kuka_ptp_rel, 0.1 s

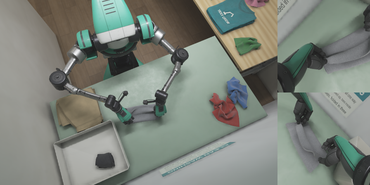R joints 120 44 -104 102 82 -51 40, 596 -71 67, -5 9 -99, 90 43 0, 36, tips 14 21 124, 21 72 125, 4 72 125, -13 73 122, -28 74 109. L joints 91 37 -68 89 67 -85 48, 610 118 38, -29 -9 -95, -96 4 29, 0, tips 17 -43 123, 22 -57 126, 3 -53 124, -12 -50 122, -28 -52 110. Torso joints 135. Base. Camera 791 -33 1206, -28 6 -96, 29 96 -2

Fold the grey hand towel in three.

R: GRIP(33.7)
R: SET_thumb({thumb_x 0.4, thumb_y 3.1, thumb_z 0.0})
R: SET_index({index_x 0.0, index_y -3.3, index_z 0.0})
R: SET_middle({middle_x 0.0, middle_y -3.2, middle_z 0.0})
R: SET_ring({ring_x 0.0, ring_y -2.5, ring_z 0.0})
R: SET_little({little_x 0.0, little_y -2.6, little_z 0.0})
L: PTP_REL {A1 0.00, A2 -0.03, A3 -0.01, A4 -0.06, A5 -0.01, A6 0.02, A7 -0.03}
L: GRIP(0.3)
